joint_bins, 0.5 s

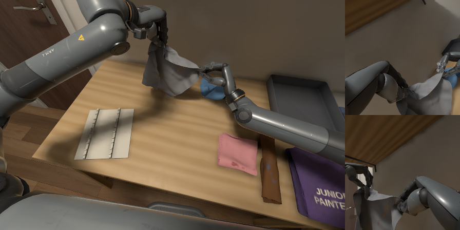R joints 40 62 -64 117 105 34 7, 595 -35 199, 39 90 -19, 74 -19 64, 0, tips 15 39 124, 24 51 125, 6 50 126, -13 48 121. L joints 42 63 -31 126 49 -59 38, 602 111 300, 32 -19 -93, -82 45 -37, 0, tips 17 -35 124, 24 -51 125, 6 -49 124, -13 -48 121. Torso joints 596. Base. Head 8 55. Camera 122 10 580, 57 8 -82, 14 -99 0

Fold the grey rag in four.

152 161 132 138 91 70 168 0 128 128 128 128 128 128 128 128 128 128 128 128 100 143 139 125 163 175 76 0 128 128 128 128 128 128 128 128 128 128 128 128 128 128 128 128 128 128
